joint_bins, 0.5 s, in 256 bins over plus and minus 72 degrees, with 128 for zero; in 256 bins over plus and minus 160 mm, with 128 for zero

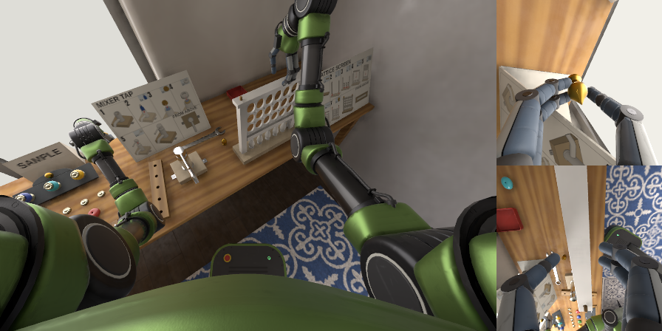R joints -6 57 87 19 -107 165, 700 -113 378, -2 1 -100, -84 -55 1, 57, tips 0 -38 145, 12 37 147, -12 36 146. L joints 39 23 91 -7 -43 -164, 618 651 144, 45 28 -85, 53 68 51, 19, tips 0 18 144, 12 -19 146, -12 -17 146. Torso joints 552. Base. Head 0 60. Camera 102 2 770, 50 0 -87, 0 -100 0

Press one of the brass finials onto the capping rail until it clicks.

128 128 128 128 128 128 116 128 128 128 128 128 128 128 128 128 107 121 163 112 101 126 9 128 128 128 128 128 128 128 128 128 128 128 128 128 128 128
